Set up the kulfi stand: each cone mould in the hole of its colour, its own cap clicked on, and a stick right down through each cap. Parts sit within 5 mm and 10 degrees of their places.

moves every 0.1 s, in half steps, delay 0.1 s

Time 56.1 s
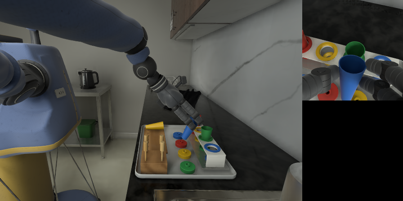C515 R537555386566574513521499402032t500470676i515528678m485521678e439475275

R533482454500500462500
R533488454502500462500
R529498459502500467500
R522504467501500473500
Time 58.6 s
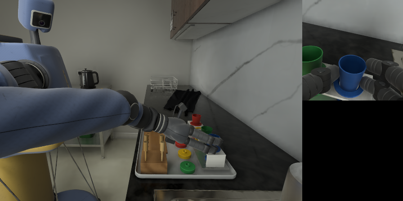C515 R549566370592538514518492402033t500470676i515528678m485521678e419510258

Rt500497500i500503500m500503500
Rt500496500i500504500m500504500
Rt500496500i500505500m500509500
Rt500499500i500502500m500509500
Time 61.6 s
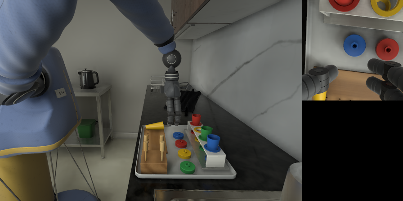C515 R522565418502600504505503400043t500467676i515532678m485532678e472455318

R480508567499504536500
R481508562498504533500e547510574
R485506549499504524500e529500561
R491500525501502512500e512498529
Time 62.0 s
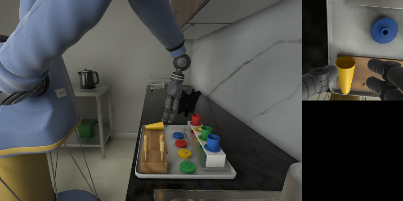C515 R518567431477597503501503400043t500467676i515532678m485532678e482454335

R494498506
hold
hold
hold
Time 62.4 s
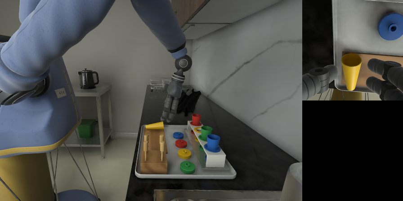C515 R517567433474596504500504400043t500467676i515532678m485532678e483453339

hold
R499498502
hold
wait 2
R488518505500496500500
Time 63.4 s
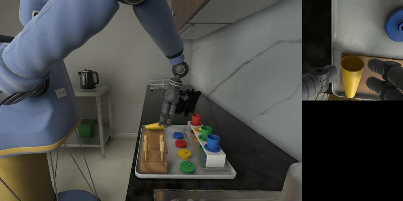C515 R514574434474596502503503400043t500467676i515532678m485532678e485457339

R483522502
R491510500
hold
hold
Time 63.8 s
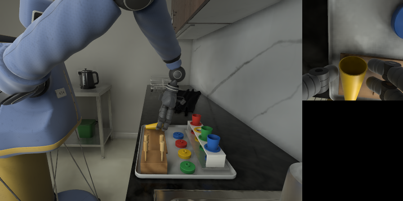C515 R511580434474597502504503400043t500467676i515532678m485532678e487460339

hold
Rt500504500i500496500m500494499
hold
Rt500504500i500496500m500494500
Rt500501500i500495500m500496500
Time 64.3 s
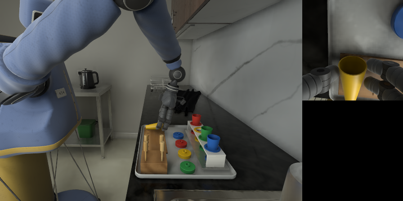C515 R511580434474597502504503400037t500470676i515529678m485528678e487460338

Rt500499500i500501500m500496500
Ri500501500m500495500
Ri500499500m500501500
Rt500504499i500496499m500499499
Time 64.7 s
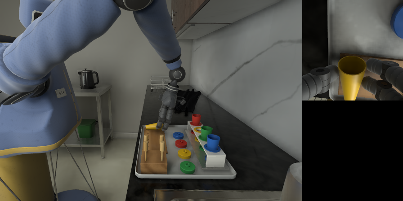C515 R511580434474597502504503400036t500469676i515529678m485525678e487460338

Rt500508499i500494499m500497499
Rt500505499i500497499m500497499
Ri500497499
Rt500504499i500496499m500496499
Rt500505499i500495499
hold
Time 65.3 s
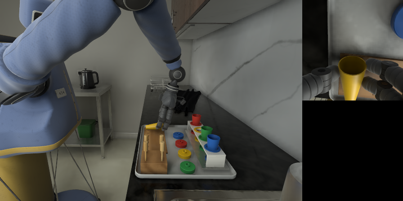C515 R511580434474597502504503400033t500471676i515528678m485525678e487460338

Rt500506499i500494499m500495499
R502486501500500496500t500506498
R508466498500502487500t500507498
R514452491499502477500m500495499e470464480
R520452483498502470500i500494498m500494498e466460475
R526458480496504464500i500493498e467466473
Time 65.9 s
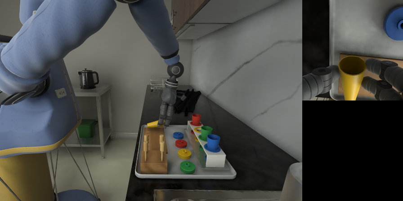C515 R513576433480598502503503400033t500471676i515527678m485524678e483456336

R530466477497504462500e468474471
R530470477497504462500t500508498
R529470479497504462500i500493498m500494498
R527472478497504462500
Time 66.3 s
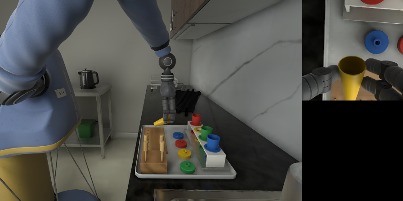C515 R520567428509600501501501400032t500471676i515527678m485524678e476449330

R527474478498504461500
R527476478498504461500
R526476480496504461500e484484492
R526476480496504461500e486484497
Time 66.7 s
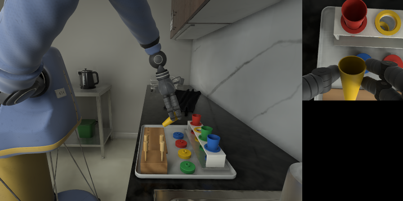C515 R527562423533594499498500400032t500471676i515527678m485524678e471446326

R526476480497504462500e490490497
R528478477497504462500
R528478477497504462500
R530480477496504461500
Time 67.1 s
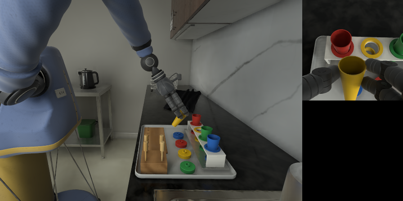C515 R535557417560580496494499400032t500471676i515527678m485524678e468442326

R533480477497504460500
R533480477498504461500
R536480471497506462500e515504519
R535488473496504464500e521506529
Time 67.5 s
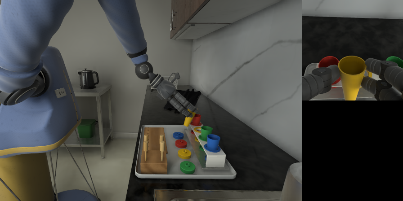C515 R541553413577563493492499400032t500471676i515527678m485524678e470443327

R532498478496504469500
R521504486499502477500
R508502493499502488500
hold
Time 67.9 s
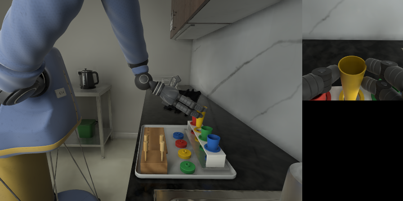C515 R550551407590542490489500401032t500471676i515527678m485524678e474444333

hold
hold
hold
R497512501499500497500e507494522
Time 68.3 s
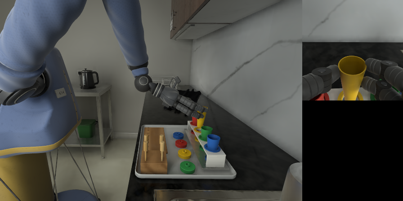C515 R550551406591541490488500401032t500471676i515527678m485524678e475444335

R497526501499500493500e512484550
R496536503e523500551
R496544503e530522534
R497542501500502500500
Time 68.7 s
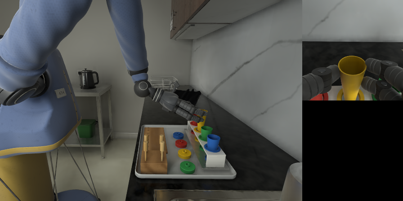C515 R550556406592538490489500401032t500471676i515527678m485524678e477442344

R497538501
R495528502
R496518503
R496510503
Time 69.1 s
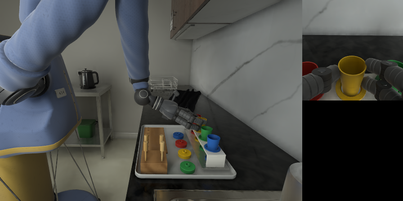C515 R550565406592538489488501401032t500471676i515527678m485524678e483446349

hold
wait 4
R496496503
hold
hold
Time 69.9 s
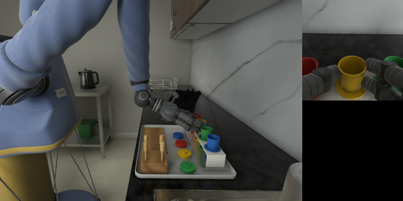C515 R550566406592538489488500401032t500471676i515527678m485524678e484447351

R496496503
hold
Rt500506498i500495499m500496499
R496500503t500502500i500498500m500499500
Rt500499500i500501500m500501500
Rt500498500i500502500m500502500
Rt500498500i500503500m500502500
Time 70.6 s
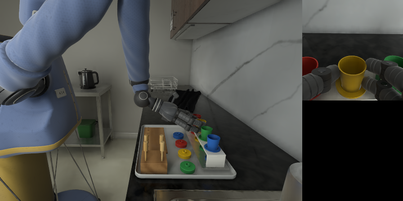C515 R550567406592538489488500401034t500470677i515528678m485525678e484447351

R495496502
R494494503t500499500
R486490504t500500499m500503500e494488508
R480486503t500500499m500504500e487472525
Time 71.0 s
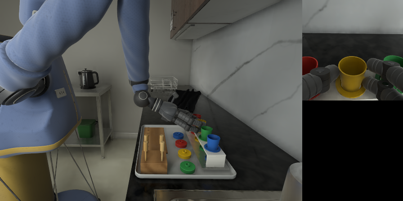C515 R549566406592538489488500401038t500468677i515530678m485526678e484447351

R474480507t500500501e482458538
R472476506t500500501e483462532
R480484503e491482513
R491494500
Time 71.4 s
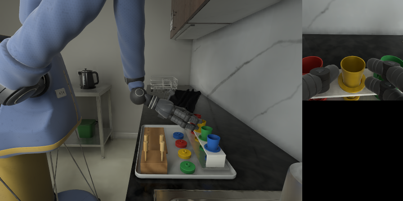C515 R545563407592538489488501401040t500468677i515531678m485530678e481438360

R497500501500500500500
hold
R496496503500502500500t500496500i500503500m500504500
R487488502507510504500t500492500i500508500m500508500e486476527
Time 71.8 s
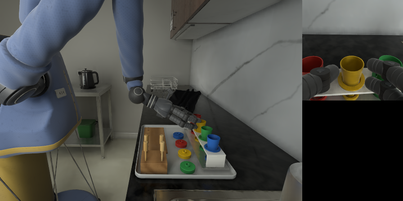C515 R544563407592538489488501401040t500468677i515531678m485530678e480438360

R480482503515520506500e472450553
R475476500518526509500e466450539
R476478494519530510500
R481480485521530511500
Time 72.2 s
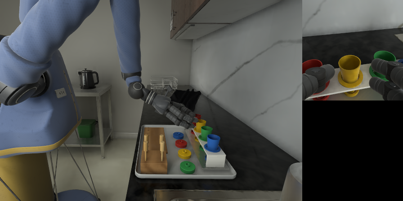C515 R541560406589542482476509403055t500461677i515538678m485538678e475429369

R483484482521530511500
R485484481521530511500
R487486482521532511500
R490488481521530511500
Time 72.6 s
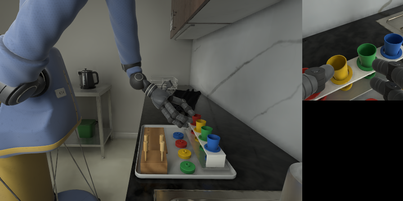C515 R537557402580553471455521413056t500460677i515539678m485538678e470424364

R490492481521530511500e482496457
R492492477521530511500
R493492478521530511500
R493496478521530511500
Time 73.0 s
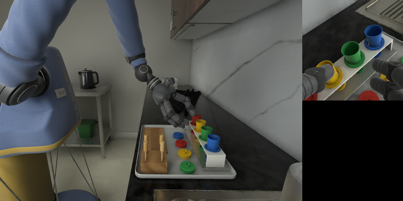C515 R535556397568564464435529430056t500460677i515539678m485538678e465423356

R493498478519530510500
R495498479519530510500
R495498479521530511500
R494500477521530511500e490516447
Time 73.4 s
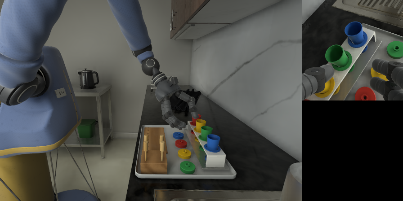C515 R534556392554575461419532451056t500460677i515539678m485538678e463424346

R495500475522530509500e490516450
R496500478522530509500e493522449
R496502478521530511500
R496506478521530511500
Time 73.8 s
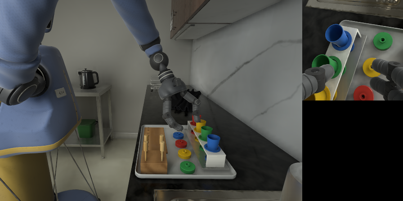C515 R533557387539585464408532476056t500460677i515539678m485538678e461427336

R497504476519530510500
R496506478519528510500
R496506478521530511500
R496508478522530509500e496550435
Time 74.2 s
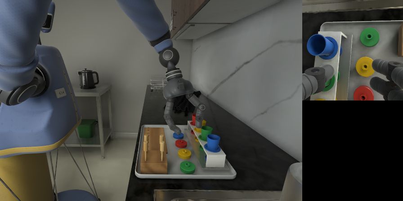C515 R532559382525592471403526501056t500460677i515539678m485538678e459433325

R495508475522530509500e494552434
R496510473521530511500
R495510475521530511500
R495512475521530511500
